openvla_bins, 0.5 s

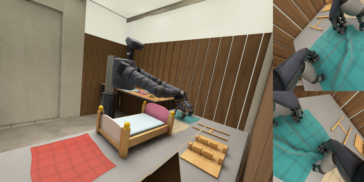R 397 235 1176, -35 89 29, 78 45 -44, 51, tips 15 15 124, 21 79 125, 4 83 125, -12 79 122, -28 81 109. L 524 239 1301, -12 98 16, -47 -20 86, 50, tips 15 -14 124, 21 -80 125, 4 -77 125, -13 -79 122, -28 -82 110. Base. Camera 390, 13 -98 -16

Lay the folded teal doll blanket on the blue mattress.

128 128 128 128 128 128 40 128 138 128 128 116 128 128 112 128 128 118 128 128 118 128 128 128 129 129 128 129 59 128 117 128 128 136 128 128 127 128 128 138 128 128 138 128 128 128 128
